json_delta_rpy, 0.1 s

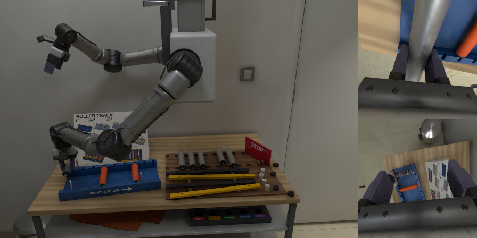R 635 -90 540, 50 0 -87, 0 -100 0, 94. L 570 113 130, -1 0 -100, -99 -13 0, 30. Base. Camera 95 1270 810, -2 -93 -37, -100 4 -3

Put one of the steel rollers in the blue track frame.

{"left": {"position": {"x": 2.6, "y": 1.1, "z": -3.1}, "grip": 0.26}}
